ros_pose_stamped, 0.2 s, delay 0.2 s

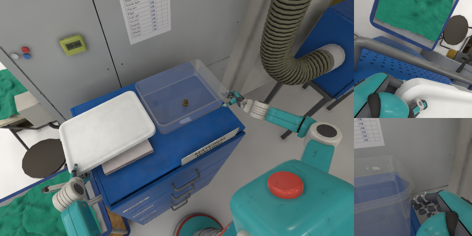R 413 -336 44, 63 53 -57, 64 -77 0, 51, tips 10 1 82, 14 61 83, 3 61 82, -8 61 80, -18 62 71. L 530 261 37, 92 -33 -20, 19 -7 98, 0, tips 12 -26 81, 13 -33 81, 4 -32 80, -8 -31 80, -18 -35 72. Camera 169 144 707, 38 -35 -86, -64 -77 3
right_pose: {position: {x: 0.4129, y: -0.3363, z: 0.0440}, orientation: {x: -0.833, y: -0.303, z: -0.435, w: 0.157}}
right_gripper: {position: 0.0507}
right_thumb: {thumb_x: 0.0096, thumb_y: 0.0006, thumb_z: 0.0820}
right_index: {index_x: 0.0137, index_y: 0.0611, index_z: 0.0831}
right_middle: {middle_x: 0.0030, middle_y: 0.0612, middle_z: 0.0823}
right_ring: {ring_x: -0.0082, ring_y: 0.0611, ring_z: 0.0804}
right_little: {little_x: -0.0182, little_y: 0.0617, little_z: 0.0711}
left_pose: {position: {x: 0.5303, y: 0.2605, z: 0.0368}, orientation: {x: 0.635, y: 0.445, z: 0.364, w: 0.516}}
left_gripper: {position: 0.0000}
left_thumb: {thumb_x: 0.0122, thumb_y: -0.0258, thumb_z: 0.0809}
left_index: {index_x: 0.0133, index_y: -0.0334, index_z: 0.0806}
left_middle: {middle_x: 0.0036, middle_y: -0.0320, middle_z: 0.0804}
left_ring: {ring_x: -0.0083, ring_y: -0.0307, ring_z: 0.0796}
left_little: {little_x: -0.0180, little_y: -0.0351, little_z: 0.0717}

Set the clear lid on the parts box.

right_pose: {position: {x: 0.4129, y: -0.3365, z: 0.0440}, orientation: {x: -0.833, y: -0.303, z: -0.435, w: 0.157}}
right_thumb: {thumb_x: 0.0097, thumb_y: 0.0002, thumb_z: 0.0821}
right_index: {index_x: 0.0137, index_y: 0.0613, index_z: 0.0831}
right_ring: {ring_x: -0.0082, ring_y: 0.0617, ring_z: 0.0799}
right_little: {little_x: -0.0183, little_y: 0.0615, little_z: 0.0711}
left_pose: {position: {x: 0.5302, y: 0.2637, z: 0.0457}, orientation: {x: 0.613, y: 0.430, z: 0.382, w: 0.541}}
left_thumb: {thumb_x: 0.0169, thumb_y: -0.0609, thumb_z: 0.0484}
left_index: {index_x: 0.0120, index_y: -0.0154, index_z: 0.0688}
left_middle: {middle_x: 0.0032, middle_y: -0.0243, middle_z: 0.0749}
left_ring: {ring_x: -0.0068, ring_y: -0.0252, ring_z: 0.0768}
left_little: {little_x: -0.0177, little_y: -0.0337, little_z: 0.0713}
